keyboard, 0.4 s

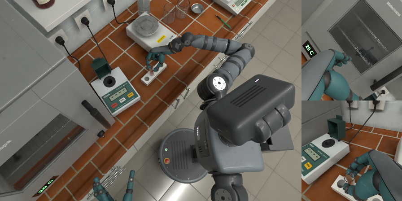R 15 863 479, -32 77 -55, -86 0 51, 19, tips 15 28 124, 23 61 125, 7 63 126, -10 40 62, -21 40 56. L -111 676 -31, -19 1 98, 98 5 18, 96, tips 15 12 123, 21 -106 124, 4 -106 125, -13 -107 122, -28 -104 102. Camera 958, 1 94 33, 100 -1 0

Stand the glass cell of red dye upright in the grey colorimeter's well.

R> a39 r54 s16 x15 thumb 0 1 0 index 0 -1 -1 middle 0 -1 -1 ring 0 0 -3 little -1 1 -2
